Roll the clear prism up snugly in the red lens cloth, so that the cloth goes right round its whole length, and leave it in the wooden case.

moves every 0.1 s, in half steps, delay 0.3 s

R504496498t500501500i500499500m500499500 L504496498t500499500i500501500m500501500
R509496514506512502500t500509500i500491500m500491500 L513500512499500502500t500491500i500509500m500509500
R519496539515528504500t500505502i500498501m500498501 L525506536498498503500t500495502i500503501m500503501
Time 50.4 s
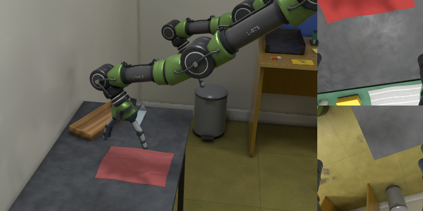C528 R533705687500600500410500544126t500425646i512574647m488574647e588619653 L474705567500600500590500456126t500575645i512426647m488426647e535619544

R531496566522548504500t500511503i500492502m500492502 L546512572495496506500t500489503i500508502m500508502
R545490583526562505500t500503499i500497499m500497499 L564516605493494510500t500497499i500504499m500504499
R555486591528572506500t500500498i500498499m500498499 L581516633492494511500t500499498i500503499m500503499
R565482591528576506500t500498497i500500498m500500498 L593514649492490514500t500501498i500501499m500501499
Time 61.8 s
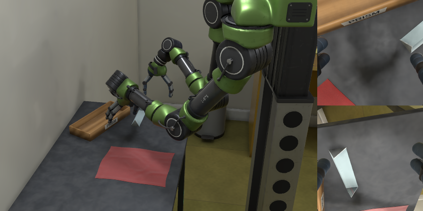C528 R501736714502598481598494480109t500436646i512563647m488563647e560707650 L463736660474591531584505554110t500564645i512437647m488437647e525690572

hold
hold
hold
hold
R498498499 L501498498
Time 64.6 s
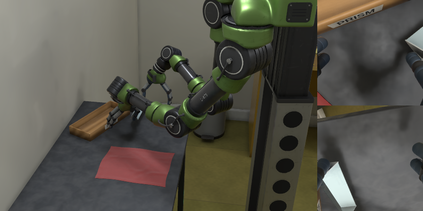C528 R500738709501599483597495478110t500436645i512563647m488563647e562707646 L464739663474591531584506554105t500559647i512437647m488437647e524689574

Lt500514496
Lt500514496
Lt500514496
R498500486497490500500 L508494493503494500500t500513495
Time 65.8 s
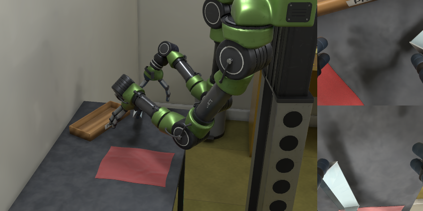C528 R497734701505599484600495496110t500435645i512563647m488563647e562707645 L469735648470592526575506565111t500565645i512437647m488437647e535699561

R466504405497446500500 L546496402503456500500
R466502402496446499500t500503501 L546496405502456501500t500509497
R465502399497446498500 L547496407502456501500
R465502397497446498500t500503500 L544496411503454502500
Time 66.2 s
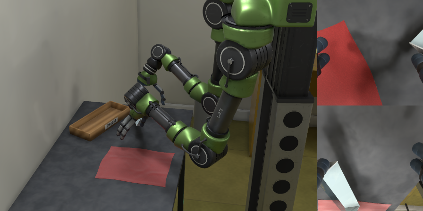C528 R490734688508599486597495522110t500435646i512563647m488563647e563707645 L477735630465591520559506580111t500566645i512437647m488437647e549706547

R464504394498446499500 L543496412503454502500t500509497
R466502392497446500500 L541496415503454502500t500509497
R465502389497446500500 L541496418502456501500t500509497
R466502388496446499500 L539498421502456501500
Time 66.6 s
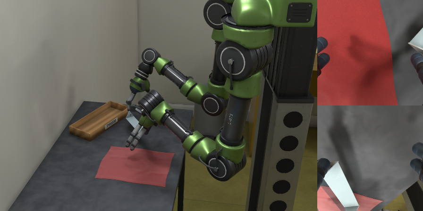C528 R484735673513599489588494548109t500436646i512563647m488563647e561707646 L485736614461592511540506591110t500565645i512437647m488437647e563707534

R466504385497446498500 L537498423503456502500
R467504383497446498500t500501501 L535498423503454502500
R470504380498446499500 L532496427503454502500
R471502378498446499500t500501501 L530496430502456504500
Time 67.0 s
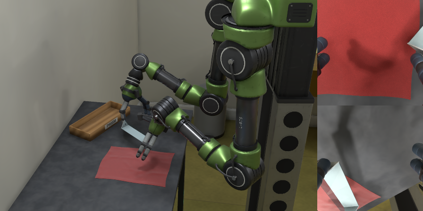C528 R477735656515599492572495569109t500437645i512563647m488563647e557707646 L493736600460592502519506598110t500564645i512437647m488437647e574706524

R472502377498446499500 L530496433502456504500
R474502378497448498500 L526496435502456504500t500509498
R477504383497450498500 L523496440500458503500t500508498
R484502398497456498500t500502500 L517496450500462503500
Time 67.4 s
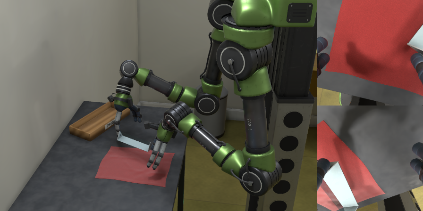C528 R470735637517599497551494586110t500436646i512563647m488563647e550706646 L499737587461592493496506600110t500565645i512437647m488437647e584703514

R491502418498464499500 L510496463500470503500
R497502443498474499500 L504496475502478504500t500507498
R504502468498482499500 L498494486502484504500
Lt500506498
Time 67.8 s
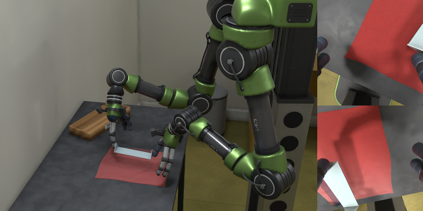C528 R464736619517599501529494595110t500436646i512563647m488563647e541705642 L504737577463592485477506597111t500565645i512437647m488437647e589699508

hold
L492496501
Lt500506498
R513504500 L492500501
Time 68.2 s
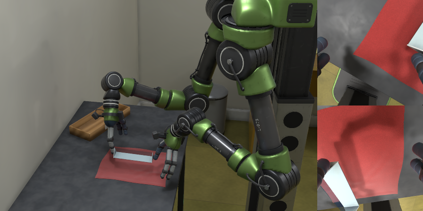C528 R463736614516599501523495597110t500436645i512563647m488563647e540704641 L505737574464592484472506596111t500565645i512437647m488437647e590699506

R514520505500494497500 L492514504
R516540512 L494534508500496503500
R518556516501496496500 L494548511502498504500
R518560516 L494554511502498504500
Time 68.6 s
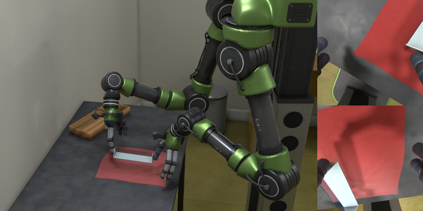C528 R463736614516599501523495597110t500436645i512563647m488563647e540704642 L505738574464592483471506596109t500564645i512437647m488437647e590699506

R516554509500496497500 L493546510t500508498
R514544505 L494536505
R508532503 L496524502
R500522503 L503516500
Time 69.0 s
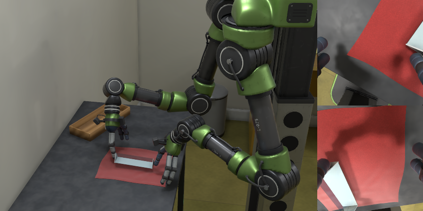C528 R464745616517598501525495597109t500436645i512563647m488563647e543705642 L505747576464592484473506596109t500564645i512437647m488437647e590699506

R490512503t500501501 L511508498
R483506502t500501501 L518502496
R485500504 L516500495
Rt500499500 Lt500497501
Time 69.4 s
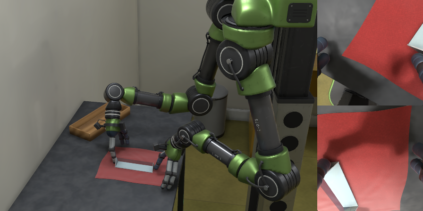C528 R464750617518598501524495597109t500437646i512563647m488563647e543705643 L506750576463591484472506596114t500568644i512437647m488437647e590698504

Lt500494502
Rt500499499 L503498500500500500500t500494502
Lt500496501
hold
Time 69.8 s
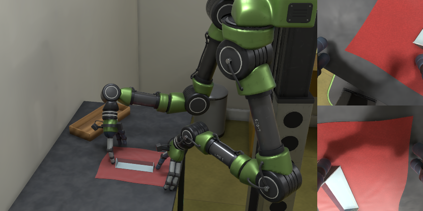C528 R462750617518598501522495597109t500437646i512563647m488563647e540705642 L508750575463591484471505596114t500568644i512437647m488437647e590697502

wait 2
L502500501
R502500501 L503500502
hold
L503500502
hold
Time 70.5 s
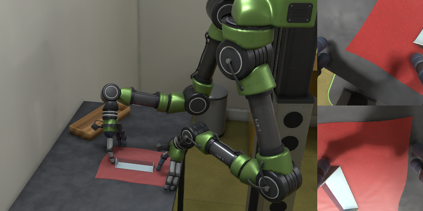C528 R461750617518598501522495597109t500436645i512563647m488563647e540705642 L508750576463591484471505596110t500564645i512437647m488437647e590697502

L502500501
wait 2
R502476501t500509500i500492500m500492500 L503476500t500492500i500507500m500507500
R502454501t500513500i500488500m500488500 L500454503t500488500i500511500m500511500
R502436504500500503500t500512500i500489500m500489500 L501436516501506496500t500488500i500511500m500511500
R507436508499500504500t500512500i500489500m500489500 L498436533502512491500t500488500i500511500m500511500
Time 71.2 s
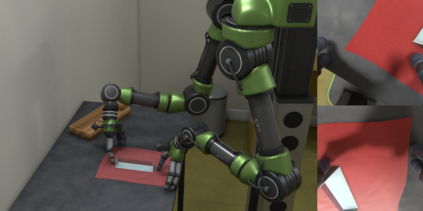C528 R462750617518598501522495597109t500436645i512562647m488562647e540705642 L508750576463591484471505596110t500564645i512437647m488437647e590697502

R510456513500498507500t500512500i500488500m500488500 L496454559502520484500t500488500i500511500m500511500
R515478516500498510500t500512500i500488500m500488500 L493478580502526477500t500488500i500511500m500511500
R516498519500498510500t500512500i500488500m500488500 L492496594503530472500t500488500i500511500m500511500
R517504520499498512500t500512500i500488500m500488500 L493504597504532471500t500488500i500512500m500512500
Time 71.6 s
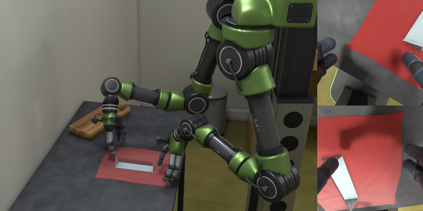C528 R462740618516599501522496597080t500451645i512549647m488549647e540705643 L508741579465592486475505597082t500550646i512450647m488450647e587700506

R517508520499498512500t500512500i500488500m500488500 L491504598506534472500t500488500i500512500m500512500
R517508520499498512500t500512500i500488500m500488500 L491504598506534472500t500488500i500512500m500512500
R517508520500498513500t500511500i500488500m500488500 L491506598506534472500t500488500i500512500m500512500
R517506520500500513500t500503499i500497499m500497499 L493506597506532472500t500495500i500511500m500511500
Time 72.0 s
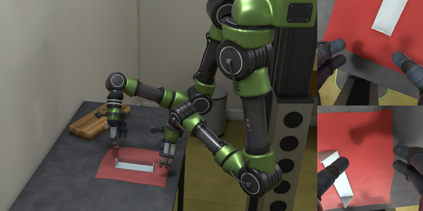C528 R464740621510599501521497598051t500466645i512535647m488535647e546706644 L507740594477597493493506600054t500535646i512464647m488464647e575705520

R515506516499500512500t500510497i500491498m500491498 L494504585505528474500t500495500i500506500m500506500
R512504514498500509500t500501500i500498500m500498500 L495502566504522478500t500497499i500502499m500502499
Rt500509498i500492499m500492499 L497500540t500490497i500505498m500505498
R506502502t500498502i500499501m500499501 L500500520502506494500t500497499i500503499m500503499
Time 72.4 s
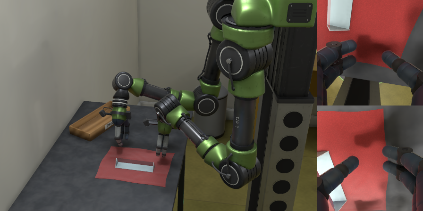C528 R466741625503600500520499598030t500476645i512524646m488524646e553707644 L506742611492600498513503599029t500524646i512477647m488477647e563707535

R503500500t500504499i500496499m500496499 Lt500495499i500506499m500506499
Rt500496502i500502501m500502501 L503500500t500504502i500499501m500499501
hold
Rt500497501
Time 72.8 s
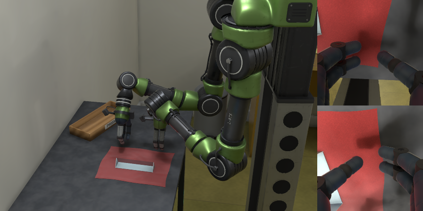C528 R467742626500600500520500598020t500482644i512519646m488519646e555707645 L505742618500600500521500598019t500517644i512481646m488481646e558707539

hold
R501502498 L501502498
R502520497 L501520498
R501540496 L501540496
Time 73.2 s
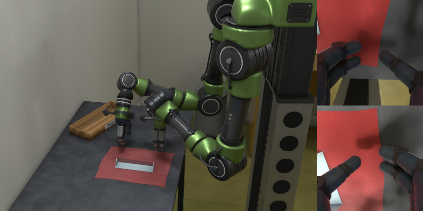C528 R467742626500600500520500598024t500479646i512520647m488520647e555707645 L505742618500600500521500598023t500521646i512480647m488480647e558707539

R501552496500498500500 L501552496
R498552496 L502552497502498501500
R500542497 L501542498
R501532498502500501500 L503532500
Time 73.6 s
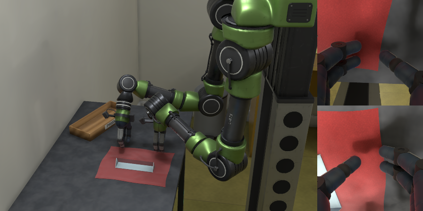C528 R467747626500600500520500598024t500479645i512520647m488520647e555707645 L505747618500600500521500598024t500521646i512480647m488480647e559707538

R503518500 L501518498500500500500
L501518498t500501500
hold
hold
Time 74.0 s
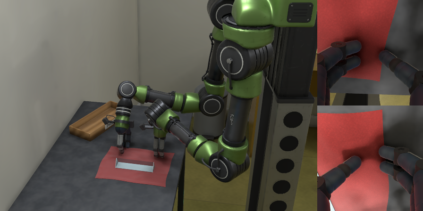C528 R467751625499600500520500598023t500480645i512520646m488520646e556707645 L505751618499600501520499598023t500520645i512480646m488480646e560707538

Rt500499501
Li500499501m500499501
R503516500t500503501i500495500m500496501 Lt500496499i500502500m500502500
R502516497 L501516496t500492498i500506499m500506499
R501514496t500504500 L500514493t500488496i500509498m500508498
R501514496t500498500i500496500m500496500 Lm500507498
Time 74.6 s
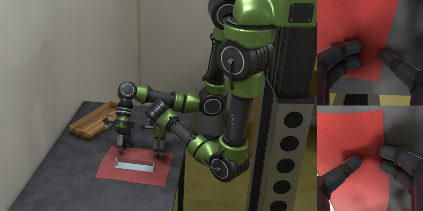C528 R467751625499600500520500598022t500480645i512519646m488519646e556707645 L505752618499600501520500598023t500520645i512480646m488480646e560707538

R502512497i500496500m500496500 L500510493t500492497i500506499m500505499
R502512497t500497501i500496501 L500506493m500503500
R502510494i500497501m500497501 Li500503501m500503501
R500508493i500497501m500498501 L500504493t500498500i500502501
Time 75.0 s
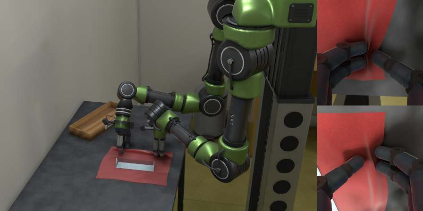C528 R467752624499600500520500598013t500483644i512513646m488514646e556707644 L505752617499600500520500598003t500509641i512489643m488489643e560707537

R500508493i500496501m500498501 Lm500502501
R500508493m500497501 L500504493t500497500i500502500
R502506494i500496501m500497501 L500502493m500501500
R502506494i500496501m500497501 L502502491t500497500i500502500m500502500
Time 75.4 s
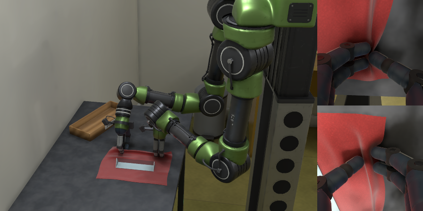C528 R467751624499600500520500598009t500483644i512509646m488510646e555707644 L505752616500600500520500598000t500507641i512492643m488493643e560707537

R502506494i500496501m500497501 Lt500497499
Ri500495500m500496500 L502502494t500497499i500503500
R502500494m500496500 L502496494t500496499m500502500
R501490488m500496500 L501486488
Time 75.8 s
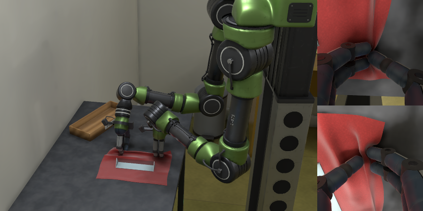C528 R466751623500600500520500598005t500482645i512503647m488506646e555707644 L504752615500600500520500598000t500506641i512493643m488493643e561707536

R499478484t500502499i500498499m500499499 L499476484i500503499m500503499
R499468482t500509497i500495497m500496497 L499466482t500495499i500504499m500504499
R499466482t500513495i500491495m500493496 L499464482i500504499
R498468483t500511496m500493497 L500468483m500504499
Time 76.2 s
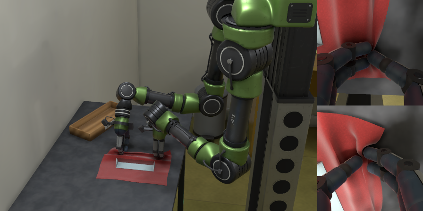C528 R466750621500600500520500598003t500481645i512500646m488502646e555707644 L504750614500600500520500598000t500504641i512493644m488493644e561707536

R500474487 L500476487t500495498i500506498m500505499
hold
Lt500495498
R501498498 L501498498i500506498m500504498
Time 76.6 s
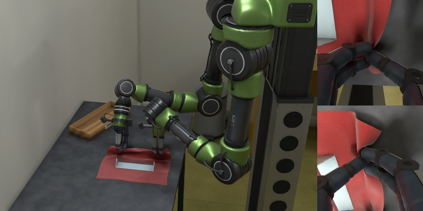C528 R466745619500600501520500598000t500486644i512498645m488499644e553707644 L504745611500600500520500598000t500504642i512493645m488495644e562707535

hold
Lt500495498m500505498
Li500505498
hold
